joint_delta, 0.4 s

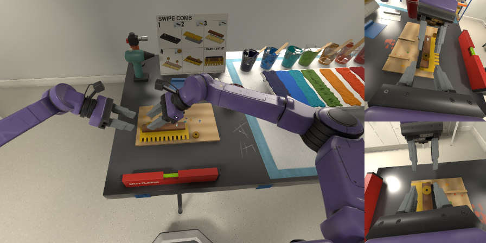R joints 79 31 94 92 95 56 -61, 518 66 78, 0 75 -66, 100 6 7, 42. L joints 80 60 91 96 119 66 -92, 522 140 79, 0 -82 -57, -100 0 0, 46. Torso joints 617. Base. Head -5 52. Camera 125 -6 566, 61 -5 -79, -9 -100 0

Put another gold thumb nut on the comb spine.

R661525384551399701090500 B500500500 E501499
